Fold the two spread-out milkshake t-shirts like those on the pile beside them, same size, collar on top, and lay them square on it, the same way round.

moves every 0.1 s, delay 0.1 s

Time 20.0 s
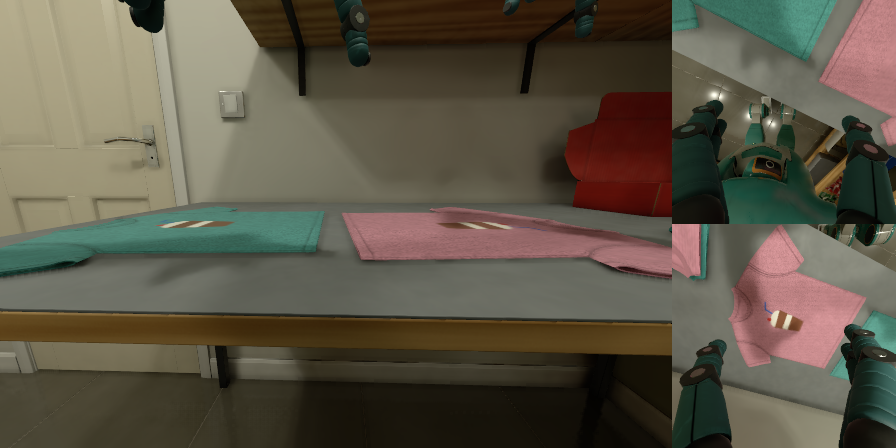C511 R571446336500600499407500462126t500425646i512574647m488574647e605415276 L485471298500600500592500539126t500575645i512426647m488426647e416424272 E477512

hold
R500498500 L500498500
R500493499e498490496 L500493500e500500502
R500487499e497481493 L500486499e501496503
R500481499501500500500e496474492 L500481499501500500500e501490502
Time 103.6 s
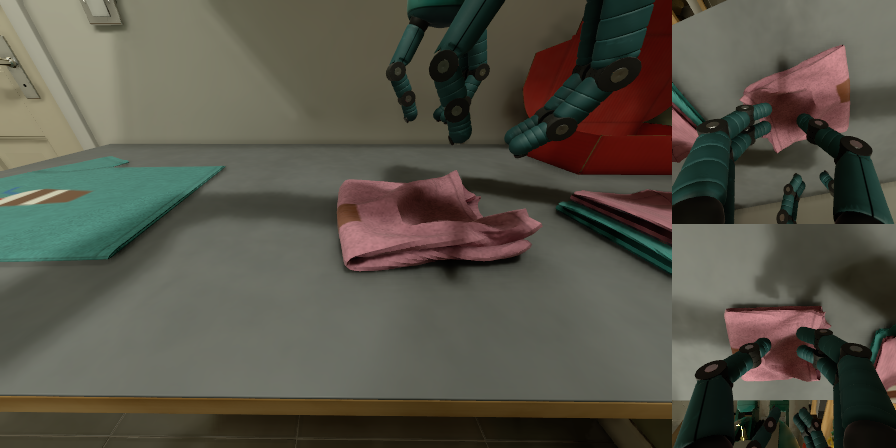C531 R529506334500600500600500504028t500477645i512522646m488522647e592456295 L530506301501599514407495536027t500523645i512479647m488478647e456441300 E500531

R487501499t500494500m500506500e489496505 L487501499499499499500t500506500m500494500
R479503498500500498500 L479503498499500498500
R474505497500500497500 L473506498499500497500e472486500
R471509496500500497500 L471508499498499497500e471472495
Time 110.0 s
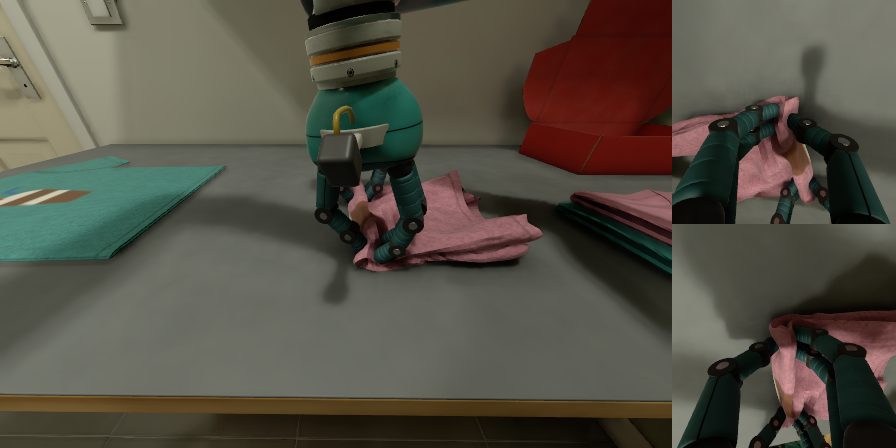C531 R506534331516599500599484504013t500487646i512518647m488515648e565468303 L507534299516598507405513529006t500510645i512488646m488485645e454416290 E500531

Rt500526485i500479491m500478490 L499503500
hold
L499503501
hold
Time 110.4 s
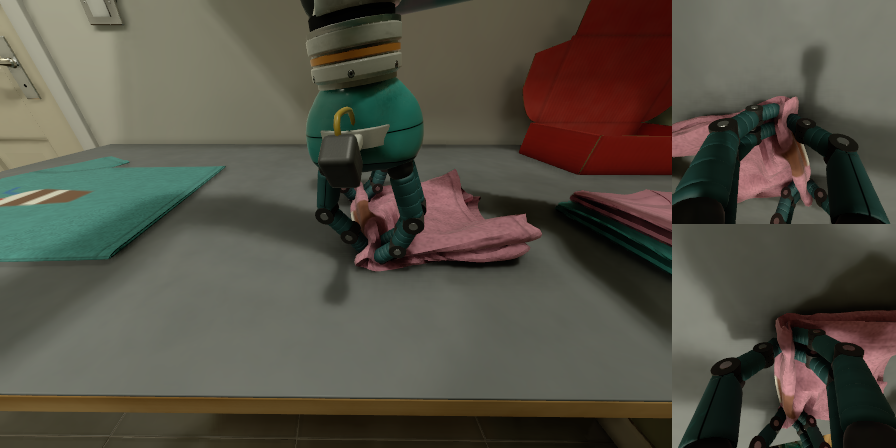C531 R506535331516599499599484504004t500492644i512514645m488513646e565468303 L507534299516598507405513530005t500510644i512488646m488486645e454416290 E500531

hold
hold
Le508498497
hold
hold
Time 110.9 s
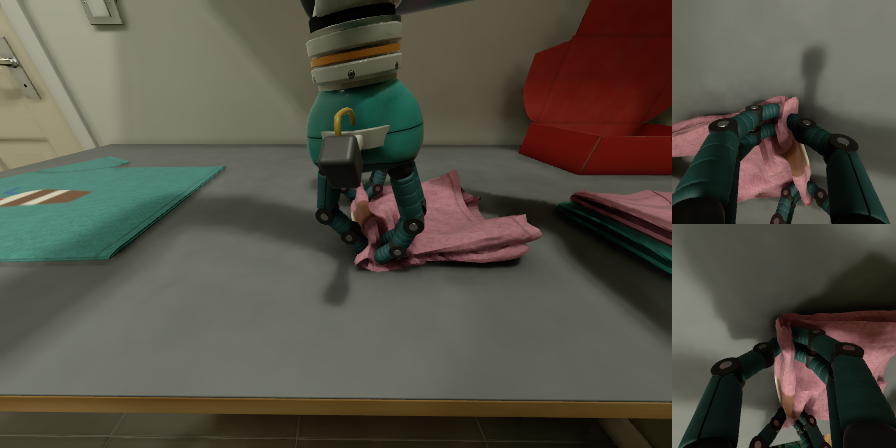C531 R506535331516599499599484504004t500492644i512514645m488513646e565468303 L507534299516598506405513530005t500510644i512488646m488486645e455416290 E500531

hold
R501501501500500501500 L500501501
R503498501500500502500 L501498500500500502500
R504495501500501502500 L503495501500500503500
R505492501501501503500 L504492501500500504500
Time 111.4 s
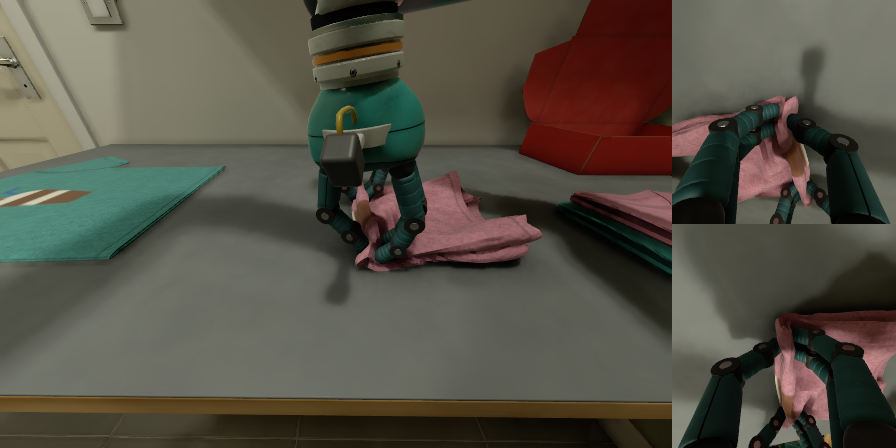C531 R506534331515599499599485505004t500492644i512514645m488513646e566468302 L508534299515599506405513529005t500510644i512488646m488486645e456415289 E500531

R505489501501500504500 L505489500500500504500
R506487500500500504500 L506487500500500503500
R507485500500501504500 L507486500500501504500
R508483501500501504500 L507485500500501505500
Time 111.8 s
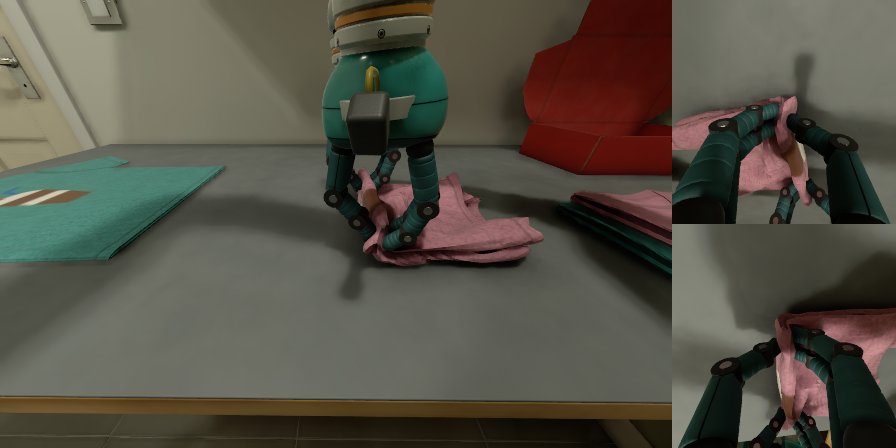C531 R508530331510599500599490504004t500492644i512513645m488513646e571466302 L509529299510599507405508529005t500510644i512488646m488487645e456414288 E500531

R510482501500501504500 L509483500500501505500
R511481500500501505500 L511481500500500504500
R513479501500501505500 L512480500500501505500
R514478501500501505500 L513478501500501505500
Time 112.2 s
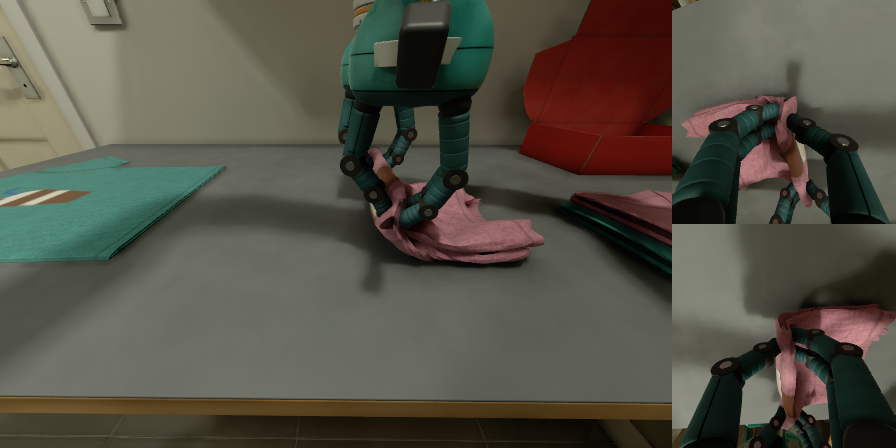C531 R512522332504600500600496502004t500492644i512513645m488513646e578463300 L513522300503600507405501530005t500510644i512488646m488487645e458412286 E500531

R516477501500501505500 L515477501500501505500
R518476501500501505500 L516477501500501505500
R519476501500501505500 L517477500500501505500
R519476501500501505500 L518477500500501505500
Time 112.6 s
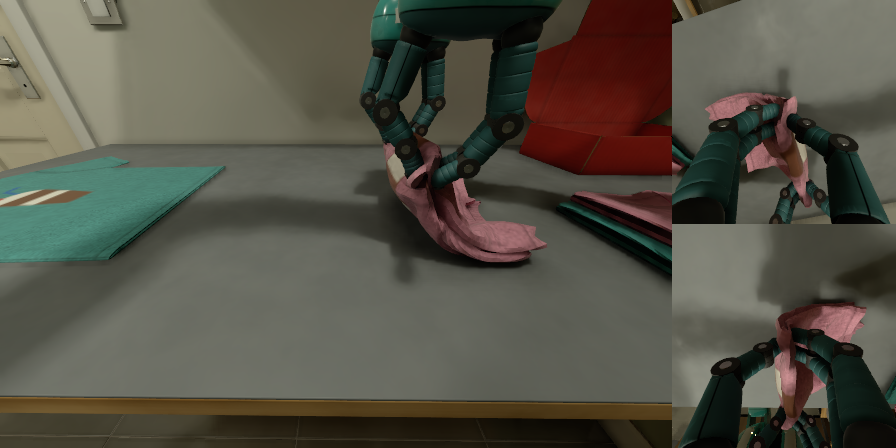C531 R519512332496600501600504501004t500492644i512513645m488513646e587459297 L519512300496600507405494532005t500510644i512489646m488487645e462410284 E500531

R518477501500501505500 L517477501500501505500
R517478501500502504500 L516477502500502505500
R516478501500502504500 L515478501500502504500
R516478502500502505500 L513479501500502504500
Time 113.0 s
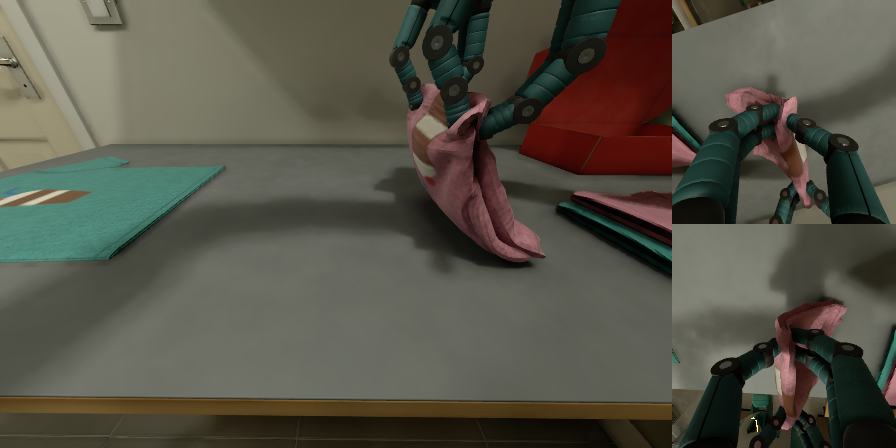C531 R527502332489599501599511499004t500492644i512513645m488513646e596455293 L526502300488599507407487534005t500510644i512489646m488487645e468410281 E500531

R515479502500503505500 L512480502500503505500
R513480502500503505500 L510480503500503506500
R512480503500504506500 L508480503501504506500
R513479504500506506500 L506479505501506506500
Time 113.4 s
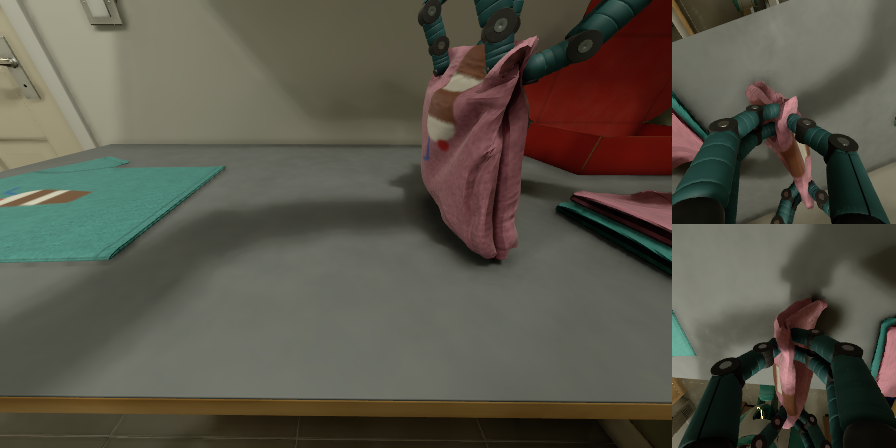C531 R533493333482598502598518495004t500492644i512513645m488513646e602452289 L531493301481598507409480537004t500510644i512489646m488487645e474410278 E500531

R514479505500508506500 L505480506501508506500
R514480506501509507500 L504481507500509506500
R514481507501510507500 L502481509501510506500
R513482507501511506500 L501482510501511506500
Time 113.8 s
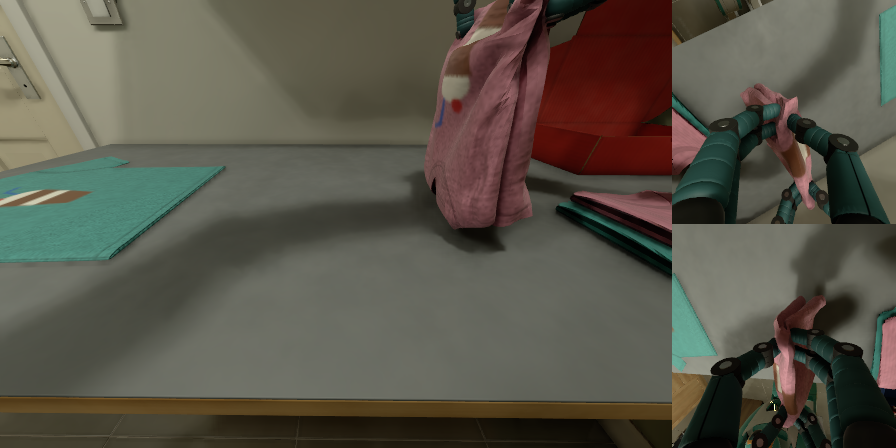C531 R538484335473596505595528484003t500492644i512513645m488513646e607450284 L533484304474596511416472546004t500510644i512489646m488487645e479411275 E500531

R511485507501511506500 L500484510502511506500
R510487507502511506500 L499488510502511506500
R508490507502510505500i500484493 L497490510502511505500
R506492506502510504500 L496492510502510505500
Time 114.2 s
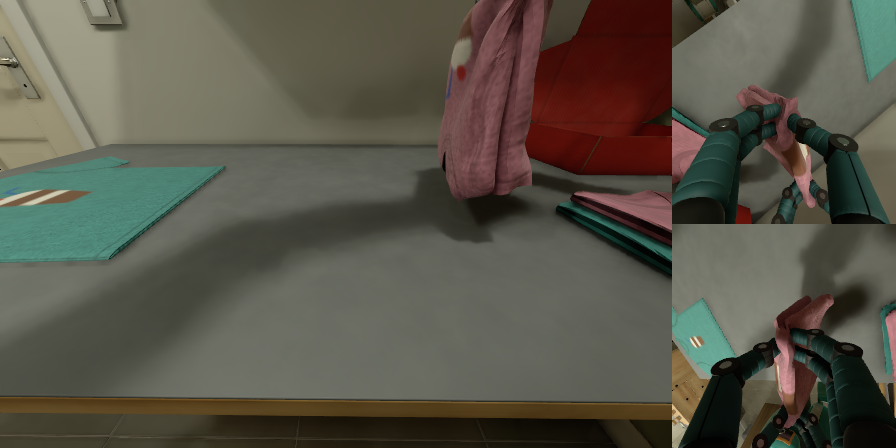C531 R543477339466593512588536470003t500492644i512512645m488512646e611448280 L533477308468593518427464558004t500510644i512489646m488487645e482411273 E500531

R505493506502510504500 L495493511502510505500
R505493506502510504500 L495494511502510504500
R505494507502509504500 L494494511502510504500
R504495507502509504500 L494494511502510504500
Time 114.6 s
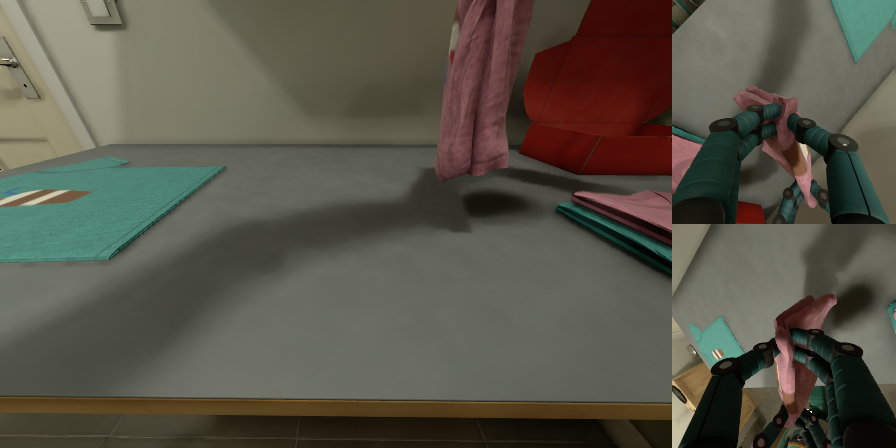C531 R545473342462590520580543459003t500492644i512512645m488512646e614447278 L531474313465590525439458567004t500510644i512489646m488487645e482411272 E500531

R503495506502510504500 L494495512502510504500
R503494506502511504500 L493495512502510503500
R502495506503510504500 L493495512502510503500
R502495506503510503500e504495494 L492495513503510503500e489500508
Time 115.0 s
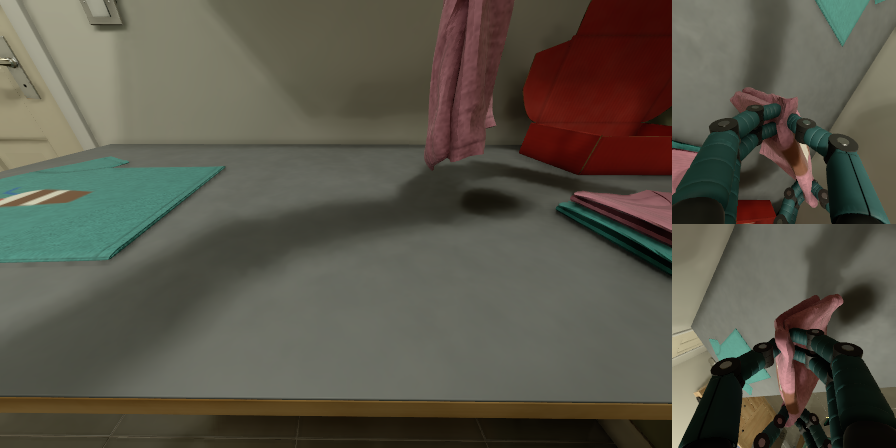C531 R547471345461587528571548449003t500492644i512512645m488512646e616447276 L528471319464587533453453574004t500510644i512489646m488488645e480409273 E500531

R501495507502510503500 L492496514503510503500
R500496507502510503500 L491496514502510503500
R499496506503511503500 L491496514502510503500
R499497506503511503500 L490497514503510502500e484498509
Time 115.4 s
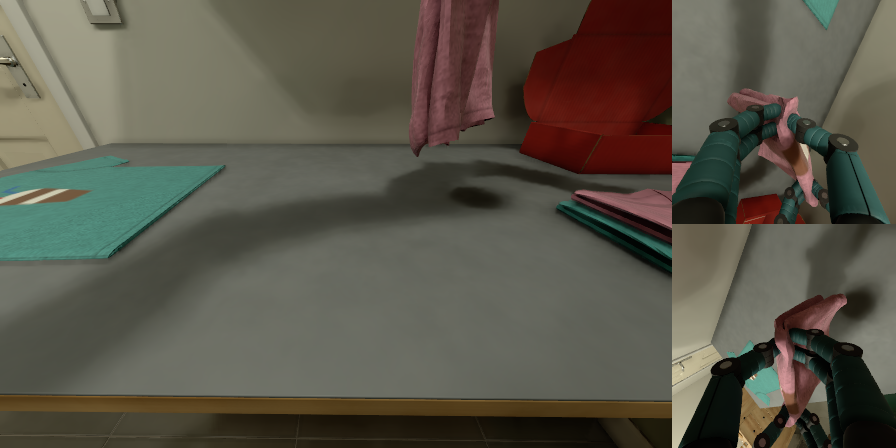C531 R547468348462585537561553441003t500492644i512512645m488512646e617445274 L525469325466584542466448578004t500510644i512489646m488488645e475408275 E500531

R498497506502510502500 L490498515503510502500e481501512
R497498507502510502500 L490498515502510502500
R496498507502509502500 L490499514502510502500
R496498505502509502500 L490498513502509501500
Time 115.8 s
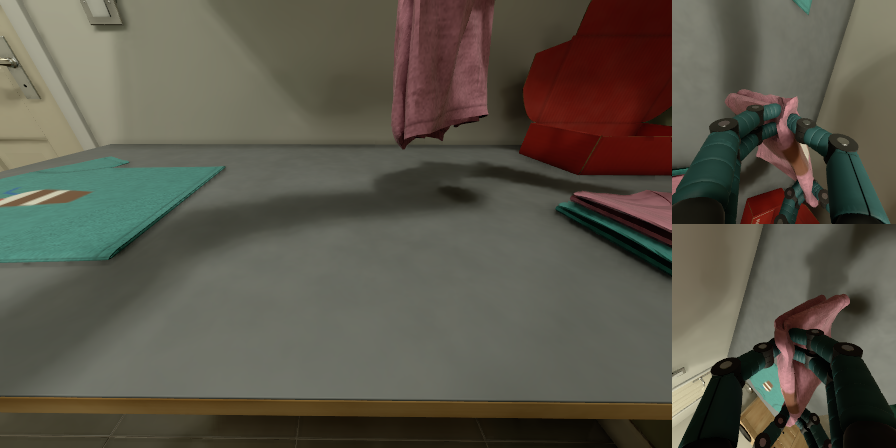C531 R546468350465582546549558435003t500492644i512512645m488512646e617445274 L521468331470582549480444580004t500510644i512489646m488488645e468408279 E500531

R496498504502508501500 L490498512502508501500
R495499505502507501500 L490499511501507501500
R495499505501507501500 L492500510501507501500
R496500504501506501500 L493500509501506501500
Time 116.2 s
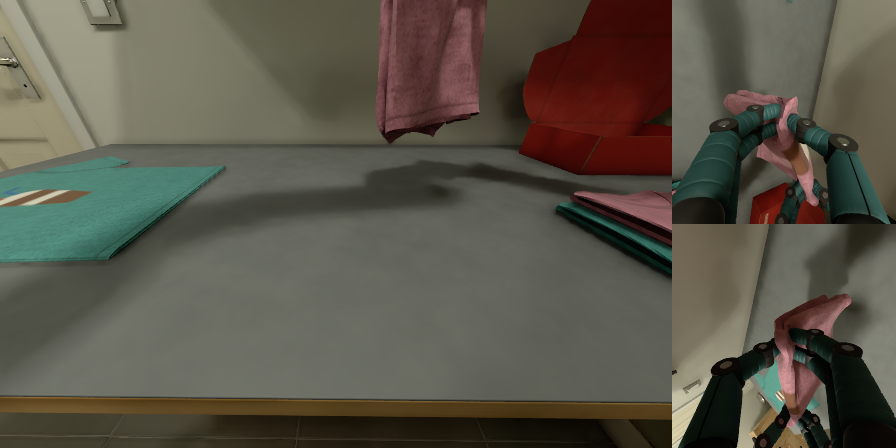C531 R545467353469580552540561431003t500492644i512512645m488512646e615444275 L517467337475580555491442581004t500510644i512489646m488488645e462407281 E500531

R497500503501505500500 L493499508501505501500
R497500502501504500500 L494499507501504500500
R497500502501503500500 L495500506501503500500
R498500502500503500500 L496500504500502500500
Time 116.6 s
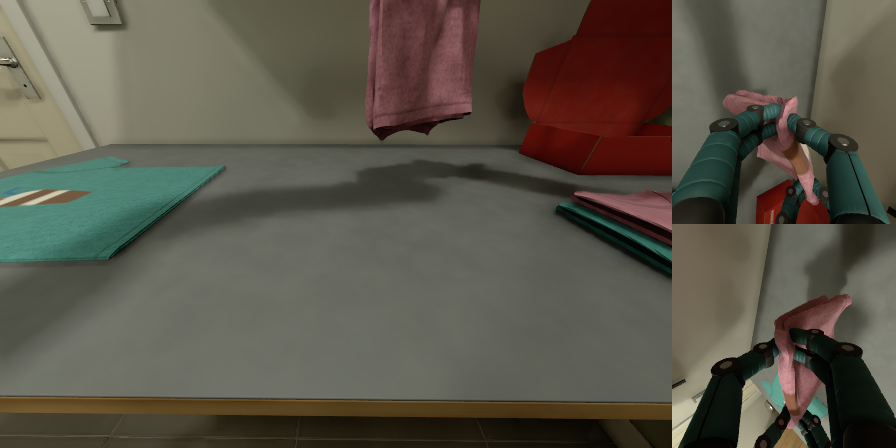C531 R543467354473579556534562429003t500492644i512512645m488512646e614444277 L514467340479579558498440580004t500510644i512489646m488488645e457406282 E500531

L498500502500502500500
hold
hold
hold
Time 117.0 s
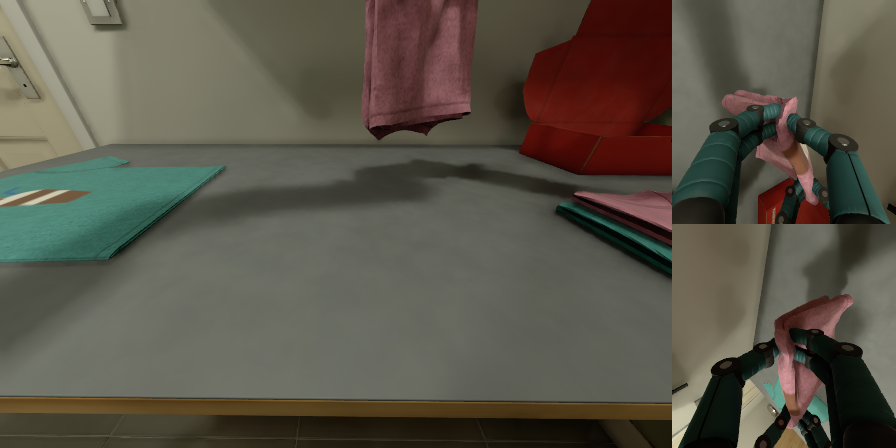C531 R542467355475579556532562428003t500492644i512512645m488512646e613444278 L513467342481579559500440580004t500510644i512489646m488488645e455406283 E500531

R500500500
hold
hold
hold
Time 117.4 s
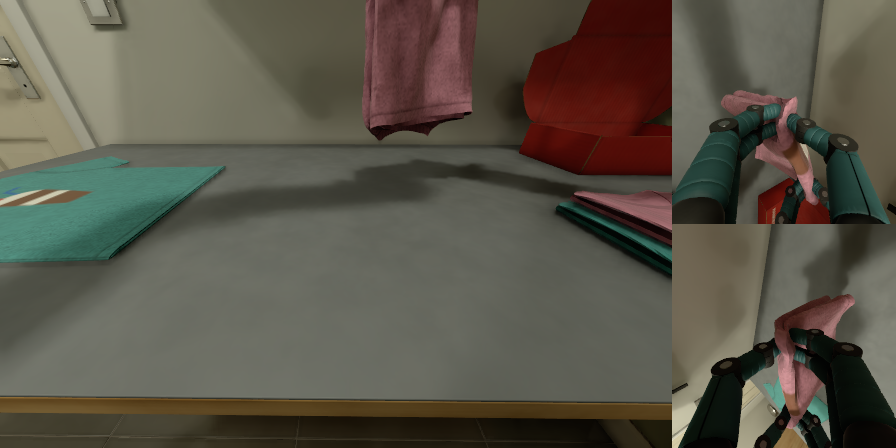C531 R542467355475579556532562428003t500492644i512512645m488512646e613444278 L513467342481579559500440580004t500510644i512489646m488488645e455406282 E500531

hold
hold
hold
hold
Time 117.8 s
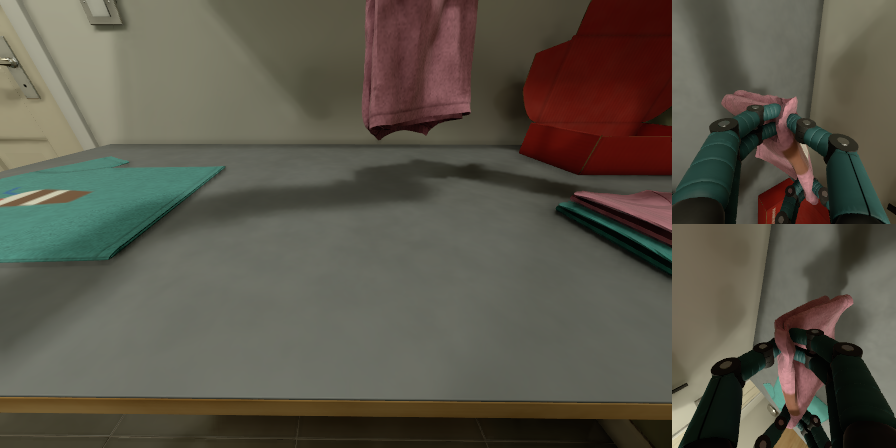C531 R542467355475579556532562428003t500492644i512512645m488512646e613444278 L513467342481579559500440580004t500510644i512489646m488488645e455406282 E500531

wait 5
B499499495
B497495482
B493491466
R503499499 B490487452
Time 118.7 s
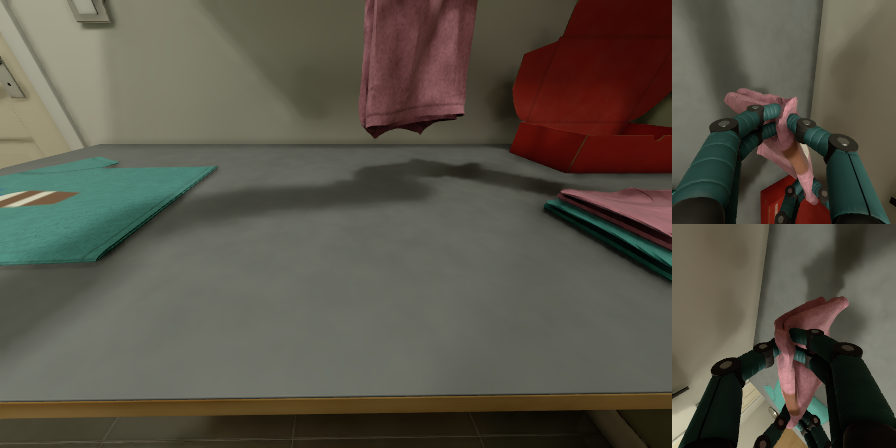C531 R542467355475579556533561428002t500492644i512512645m488512646e612444279 L513467342481579559499440580004t500510644i512489646m488488645e454406282 E500531

B488483440
B487481433
B486481430
B486482432
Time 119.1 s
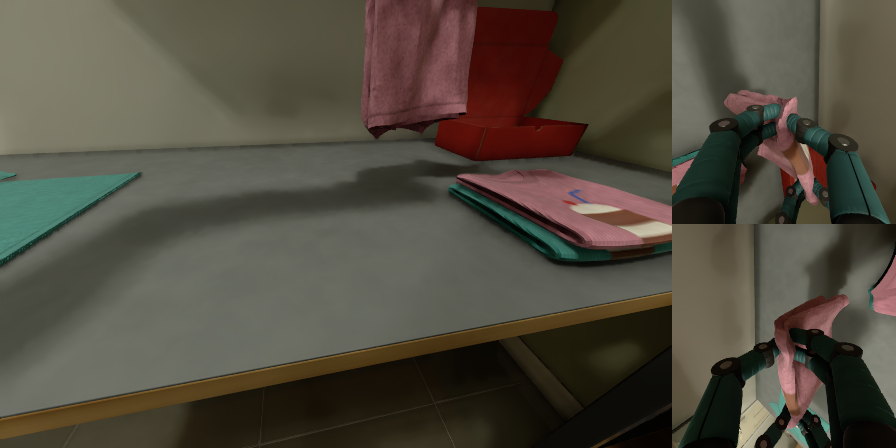C531 R542467355475579556532562428002t500493644i512512645m488512646e610444281 L513467342481579559500440580004t500510644i512490646m488488645e452406282 E500531

B487483436
B489486446
L499500501500500500500 B491489458
B495493473
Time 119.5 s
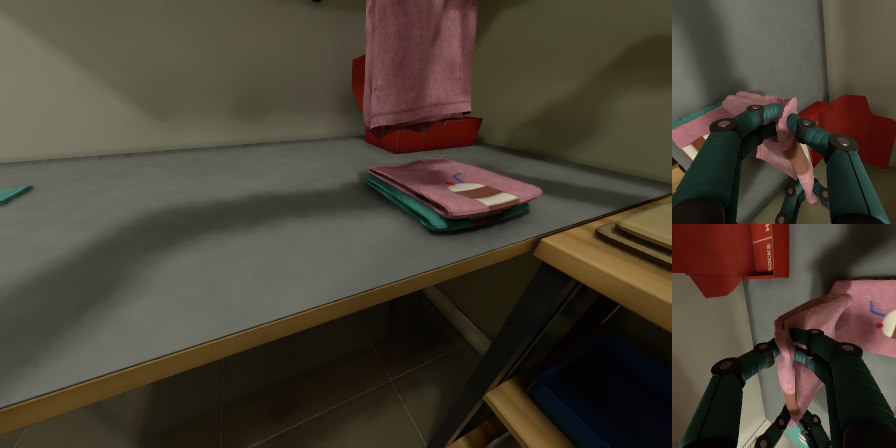C531 R542467355474579556532562428002t500493644i512512645m488512646e611444280 L513467342480579559500440580004t500509644i512490646m488488645e453406282 E500531

B498497489
hold
hold
hold
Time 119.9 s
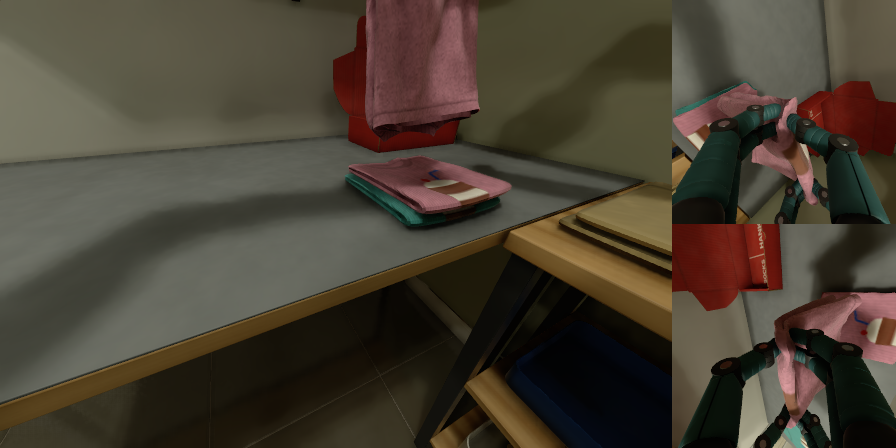C531 R542467355475579556532562428002t500493644i512512645m488512646e613444278 L513467342480579559499440580003t500509644i512490646m488488645e456406282 E500531

hold
hold
hold
hold
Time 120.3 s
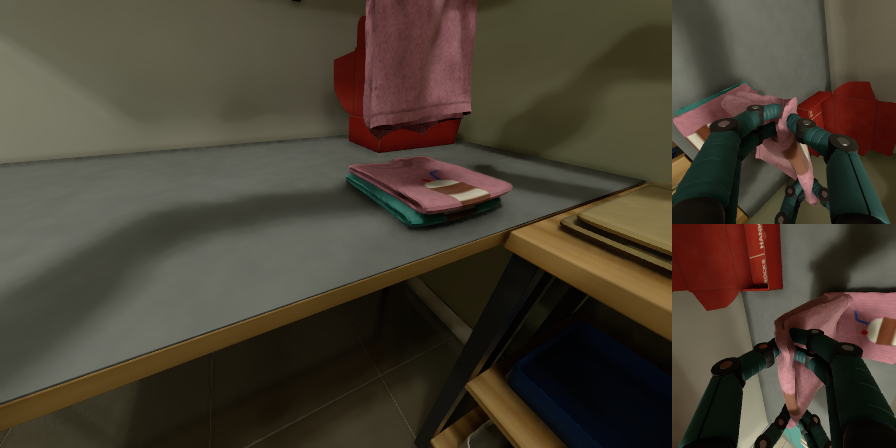C531 R542467355475579556532562428002t500493644i512512645m488512646e613444278 L513467342481579559500440580003t500509644i512490646m488488645e456406283 E500531

hold
hold
hold
R500500500
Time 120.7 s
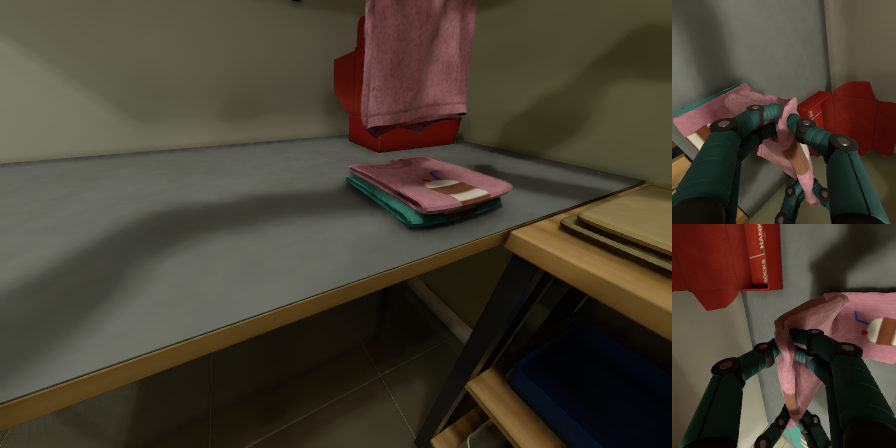C531 R542467355475579556532562428002t500493644i512512645m488512646e613444278 L513467342481579559500440580003t500509644i512490646m488488645e456406283 E500531

hold
E499499
E486487
E463463
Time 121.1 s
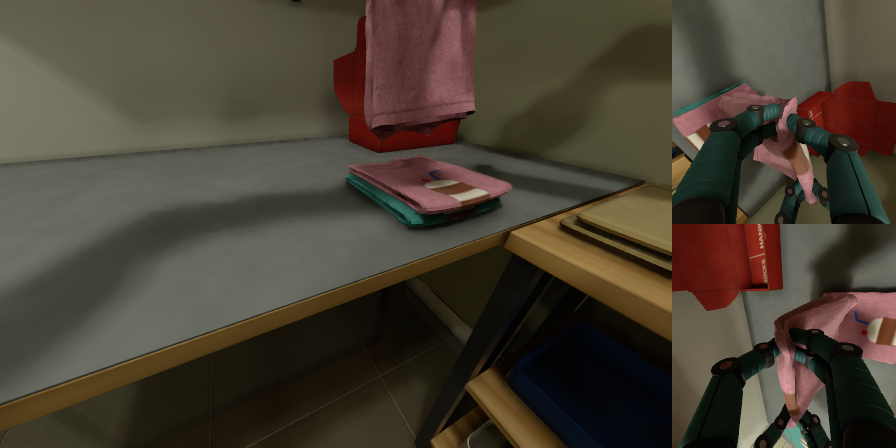C531 R542467355475579556533562428002t500493644i512512645m488512646e613444278 L513467342480579559499440580003t500509644i512490646m488488645e455406282 E500531

E440440
E433433
E449449
hold
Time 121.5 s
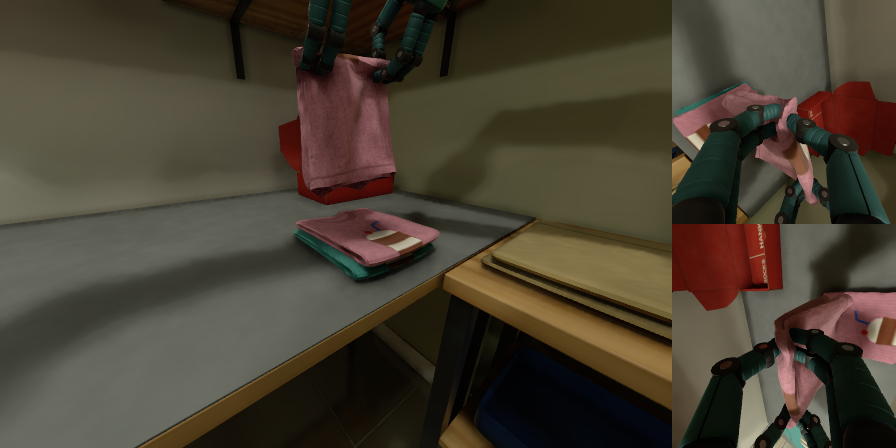C518 R512472361462579549548562438002t500493644i512512645m488512646e598449302 L486472341467579553481440578003t500509644i512490646m488488645e444412270 E487518

hold
hold
hold
hold
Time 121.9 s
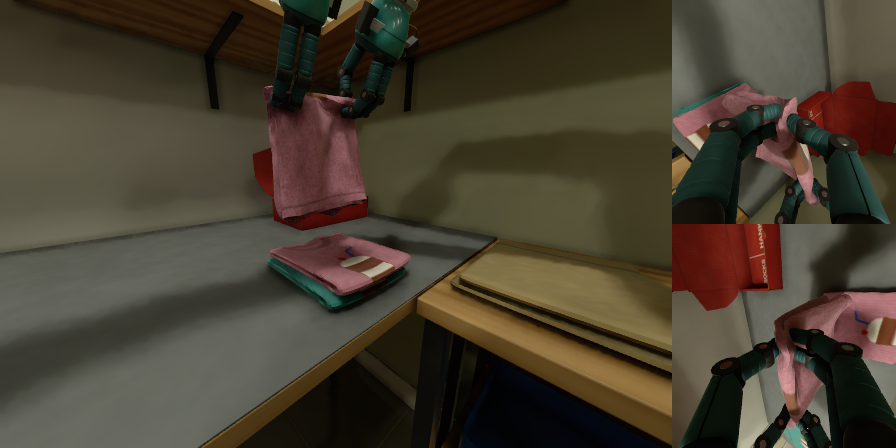C514 R503474361459579546552562441002t500493644i512512645m488512646e593451308 L479474340464579550476440576003t500509644i512490646m488488645e441413266 E483514

hold
hold
hold
hold
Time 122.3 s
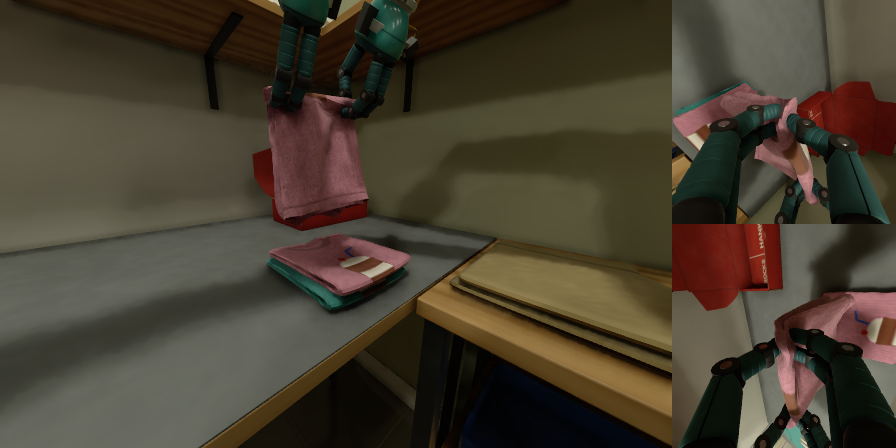C514 R503474361459579546552562441002t500493644i512512645m488512646e593451308 L479474340464579550476440576003t500509644i512490646m488488645e441413266 E483514

hold
hold
hold
hold
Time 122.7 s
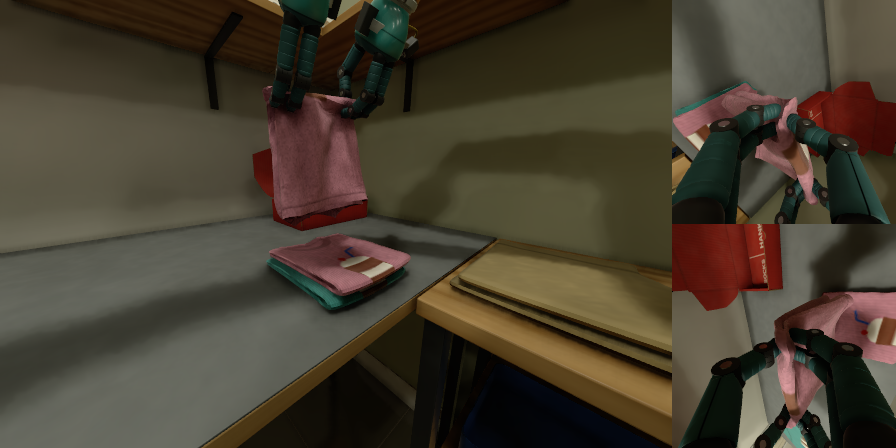C514 R503474361459579546552562441002t500493644i512512645m488512646e593451308 L479474340464579550476440576003t500509644i512490646m488488645e441413266 E483514

hold
hold
hold
hold
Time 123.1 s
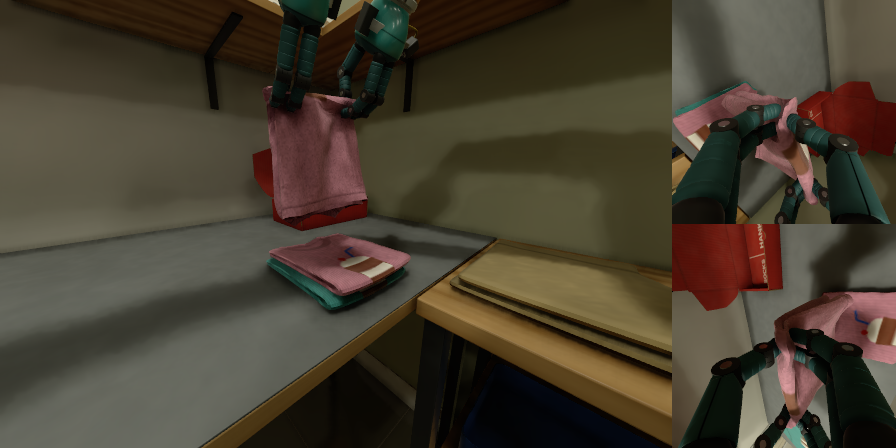C514 R503474361459579546552562441002t500493644i512512645m488512646e593451308 L479474340464579550476440576003t500509644i512490646m488488645e441413266 E483514

hold
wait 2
R498500502 L498500502
R497501505 L497501504
R495501507 L495501507
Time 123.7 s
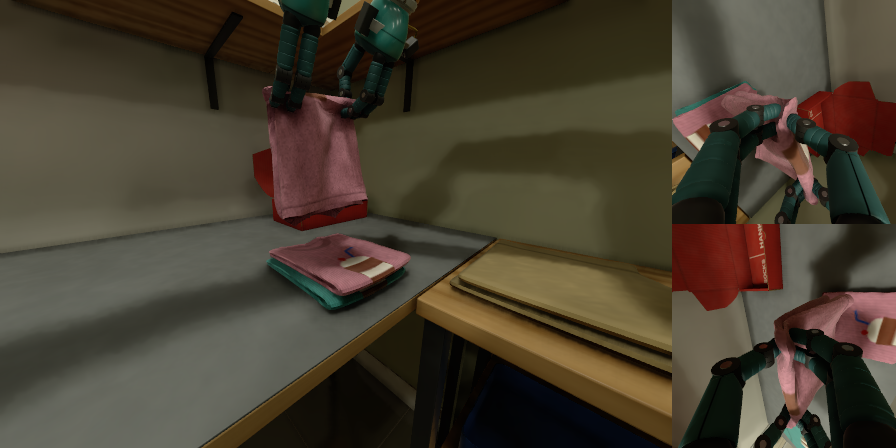C514 R503474361459579546552562441002t500493644i512512645m488512646e593451308 L479474340464579550476440576003t500509644i512490646m488488645e441413267 E483514

R493502508 L493502508
R492502510 L492503509
R491503511501500501500 L491503510501499500500
R490505513 L490504512
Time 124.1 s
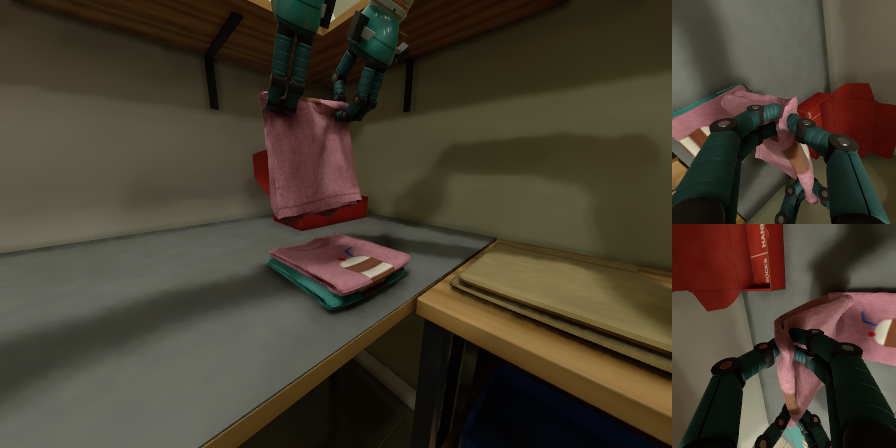C514 R500474365459579546552562441002t500493644i512512645m488512646e589452310 L476475344464579550476440576003t500509644i512490646m488488645e440415268 E483514

R489506514 L489506514501500501500
R487507515501499500500 L488508515
R487508516501499501500 L487509515
R487511516 L487510515501500501500
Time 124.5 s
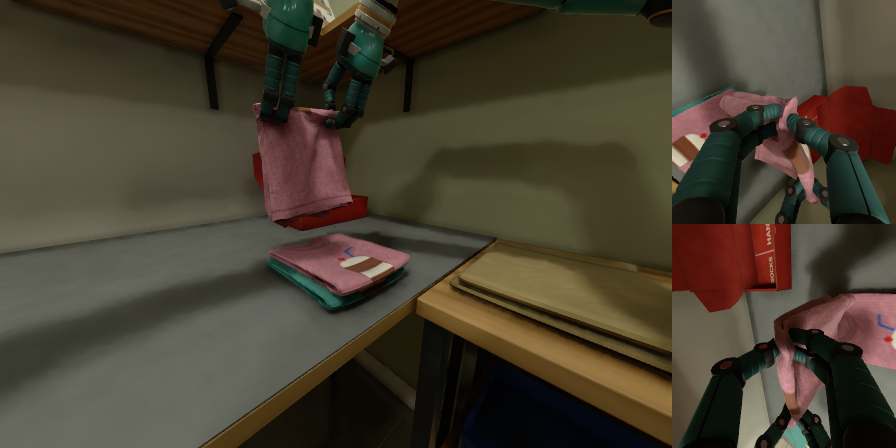C514 R495477371458578547552563442002t500493644i512512645m488512646e584454313 L471477349463578551476439576003t500509644i512490646m488488645e439418270 E483514

R487512516501500501500 L487511515
R487512516 L488512514501499501500
R487514515501500501500 L487514514502499501500
R487517515502499502500 L488518514
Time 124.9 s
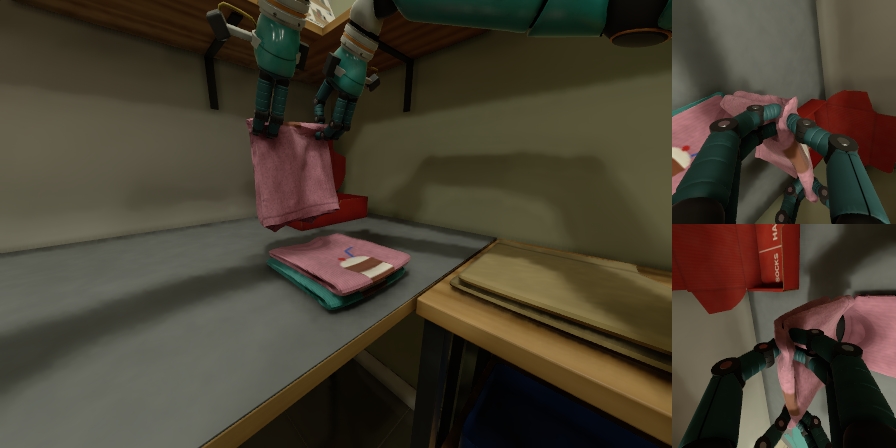C514 R489482378457577547552564443002t500493644i512512645m488512646e578457316 L466482356462577551476438575003t500509644i512490646m488488645e438422273 E483514

R487520515 L487521514501500501500
R489522513501500501500 L488522512501500501500
R491521510502500501500 L491521510502500501500
R496517505 L496516504502500501500
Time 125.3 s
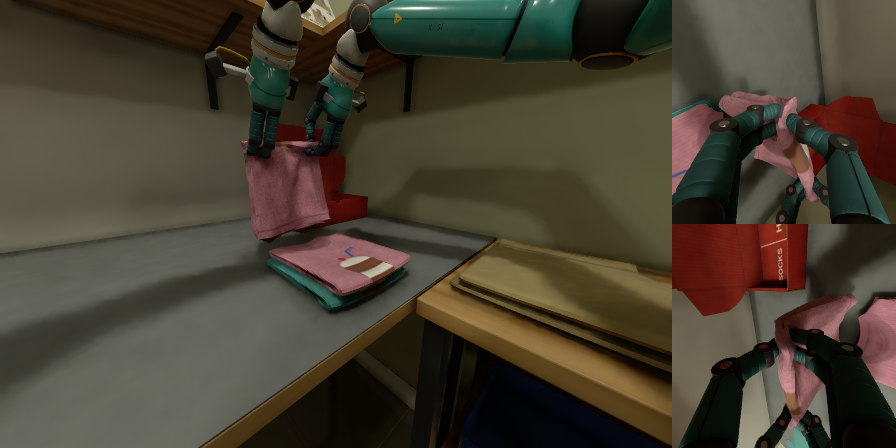C514 R484490384455575548551566445002t500493644i512512645m488512646e572462317 L460491362461575553476436573003t500509644i512490646m488488645e437428276 E483514

R501511500501500501500 L501512498501500501500
R508506491501500502500 L508507491501500501500
R515505485 L514505484
R520504480 L519503479500500501500e510490496
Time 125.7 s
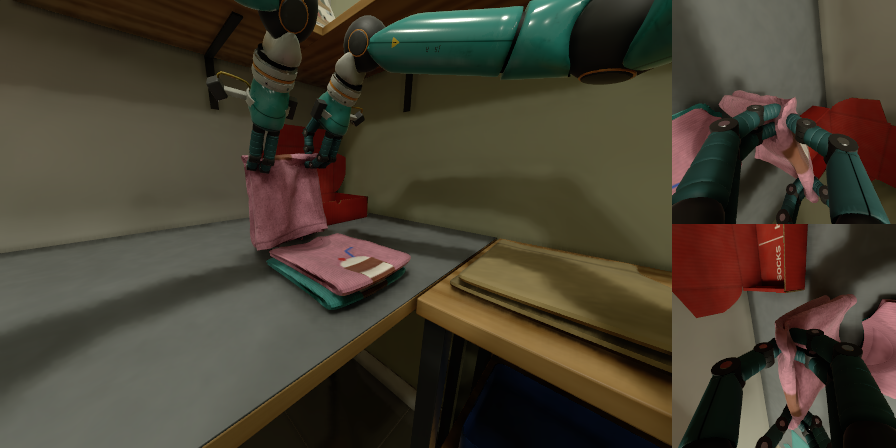C514 R484496384454574549551567446002t500493644i512512645m488512646e574465317 L460496362460574554477435572003t500509644i512490646m488488645e437430277 E483514

R521504478 L521504477500500501500
R520505479501500500500 L520506478
R518507481 L518507481500500501500
R516509483500500501500e522498490 L516509483
